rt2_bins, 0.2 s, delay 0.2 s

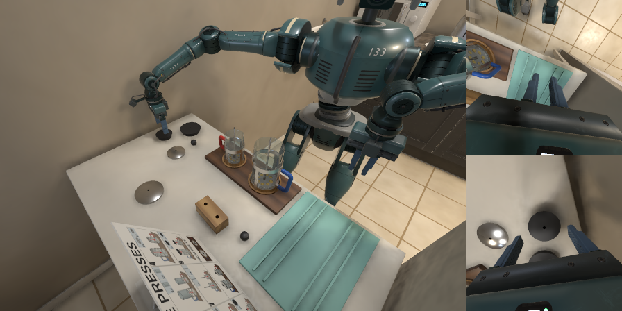R 395 -637 863, 0 0 -100, -39 -92 0, 90. L 348 141 1000, -1 0 -100, 4 100 0, 22. Base. Camera 873 79 1424, -60 -41 -68, -56 83 0

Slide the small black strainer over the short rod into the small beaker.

0 128 128 119 128 128 129 47 128 128 128 128 128 128 204 128 128 128
